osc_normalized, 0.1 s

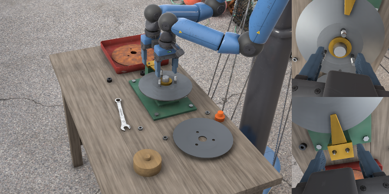R 385 -188 129, 0 0 -100, 100 -1 0, 66. L 386 -39 152, 0 -1 -100, -100 1 0, 66. Base. Camera 980 1178 994, -31 -75 -58, -93 38 1

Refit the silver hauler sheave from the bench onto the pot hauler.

[-0.004, 0.053, 0.046, 0.000, 0.000, 0.000, -1.00, -0.009, 0.084, 0.011, 0.000, 0.000, 0.000, -1.00, 0.000, 0.000, 0.000]
